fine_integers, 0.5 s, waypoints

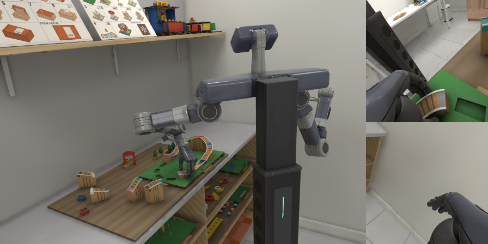R 299 -521 172, 0 0 -100, 83 -56 0, 96, tips 15 -12 123, 21 106 124, 4 106 125, -13 107 122, -28 104 102. L 225 315 47, -10 21 -97, 92 40 -1, 42, tips 15 -18 125, 24 -76 126, 6 -75 126, -10 -41 58, -22 -40 53. Base. Camera -1112 585 725, 94 -20 -28, -23 -97 -8
29925,-52126,17247,27767,14657,-82,9600,1495,-1204,12306,2111,10566,12424,396,10634,12532,-1254,10670,12162,-2814,10437,10222,22526,31529,4738,-16022,-24530,-1835,4201,1464,-1833,12452,2398,-7565,12602,641,-7503,12560,-1010,-4050,5814,-2184,-3985,5261,0,0,0

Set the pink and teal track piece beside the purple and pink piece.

29917,-52131,17251,27768,14657,-77,9600,1492,-1200,12307,2112,10562,12425,393,10631,12533,-1256,10666,12164,-2815,10434,10224,22479,31506,13270,-16026,-24530,-1829,4740,1464,-1532,12452,2397,-7839,12602,641,-7804,12560,-1006,-4012,6472,-2089,-3876,5933,3,-2,0
